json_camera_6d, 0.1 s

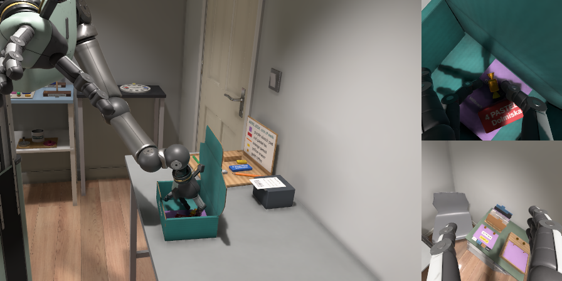R -195 -58 495, 52 74 -43, -55 -10 -83, 126, tips 0 -75 145, 23 74 147, 0 74 147, -23 74 147. L -60 228 1276, 17 77 62, 76 30 -58, 32, tips 0 26 145, 23 -102 130, 0 -24 146, -23 -102 129. Base. Camera 695, 8 -93 -35
{"right": {"position": [-0.195, -0.058, 0.495], "rotation": [0.661, -0.662, -0.352, -0.545, -0.101, -0.832], "gripper": 0.126, "thumb": [0.000, -0.075, 0.145], "index": [0.023, 0.074, 0.147], "middle": [0.000, 0.074, 0.147], "ring": [-0.023, 0.074, 0.147]}, "left": {"position": [-0.060, 0.228, 1.276], "rotation": [0.633, -0.566, 0.529, 0.755, 0.300, -0.583], "gripper": 0.032, "thumb": [0.000, 0.026, 0.145], "index": [0.023, -0.102, 0.130], "middle": [0.000, -0.024, 0.146], "ring": [-0.023, -0.102, 0.129]}, "base": [0.000, 0.000, 0.000]}

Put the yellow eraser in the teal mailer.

{"right": {"position": [-0.195, -0.058, 0.495], "rotation": [0.660, -0.663, -0.353, -0.546, -0.101, -0.832], "gripper": 0.126, "thumb": [0.000, -0.075, 0.145], "index": [0.023, 0.074, 0.147], "middle": [0.000, 0.074, 0.147], "ring": [-0.023, 0.074, 0.147]}, "left": {"position": [-0.059, 0.215, 1.272], "rotation": [0.633, -0.566, 0.529, 0.755, 0.300, -0.583], "gripper": 0.032, "thumb": [0.000, 0.025, 0.145], "index": [0.023, -0.103, 0.129], "middle": [0.000, -0.024, 0.146], "ring": [-0.023, -0.102, 0.130]}, "base": [0.000, 0.000, 0.000]}
